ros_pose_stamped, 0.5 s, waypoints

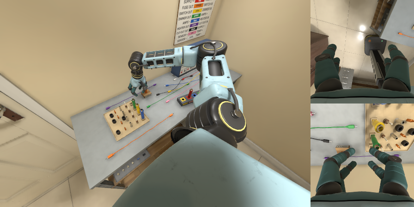R 492 -379 163, 18 -6 -98, 28 96 0, 30, tips 19 -23 131, 19 23 131, -19 23 131, -19 -23 131. L 391 269 327, 0 0 -100, 0 -100 0, 112, tips 19 66 131, 19 -66 131, -19 -66 131, -19 66 131. Base. Head -52 50. Camera 101 -61 619, 40 -51 -76, -78 -62 0
right_pose: {position: {x: 0.4917, y: -0.3791, z: 0.1631}, orientation: {x: 0.141, y: 0.985, z: -0.016, w: 0.095}}
right_gripper: {position: 0.0304}
right_thumb: {thumb_x: 0.0186, thumb_y: -0.0233, thumb_z: 0.1309}
right_index: {index_x: 0.0186, index_y: 0.0233, index_z: 0.1312}
right_middle: {middle_x: -0.0186, middle_y: 0.0225, middle_z: 0.1313}
right_ring: {ring_x: -0.0186, ring_y: -0.0225, ring_z: 0.1313}
left_pose: {position: {x: 0.3909, y: 0.2690, z: 0.3274}, orientation: {x: -1.000, y: 0.000, z: 0.001, w: 0.000}}
left_gripper: {position: 0.1117}
left_thumb: {thumb_x: 0.0186, thumb_y: 0.0661, thumb_z: 0.1310}
left_index: {index_x: 0.0186, index_y: -0.0661, index_z: 0.1310}
left_middle: {middle_x: -0.0186, middle_y: -0.0661, middle_z: 0.1310}
left_ring: {ring_x: -0.0186, ring_y: 0.0661, ring_z: 0.1310}
base: {forward: 0.0000, left: 0.0000, turn_left: 0.000}
head: {pan: -0.901, tilt: 0.864}

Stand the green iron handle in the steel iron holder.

right_pose: {position: {x: 0.5228, y: -0.3399, z: 0.1111}, orientation: {x: 0.127, y: 0.987, z: -0.011, w: 0.098}}
right_gripper: {position: 0.0301}
right_thumb: {thumb_x: 0.0186, thumb_y: -0.0226, thumb_z: 0.1307}
right_index: {index_x: 0.0186, index_y: 0.0234, index_z: 0.1312}
right_middle: {middle_x: -0.0186, middle_y: 0.0229, middle_z: 0.1313}
right_ring: {ring_x: -0.0186, ring_y: -0.0229, ring_z: 0.1313}
left_pose: {position: {x: 0.3909, y: 0.2694, z: 0.3273}, orientation: {x: -1.000, y: 0.000, z: 0.001, w: 0.000}}
base: {forward: 0.0000, left: -0.0001, turn_left: 0.000}
head: {pan: -0.899, tilt: 0.865}
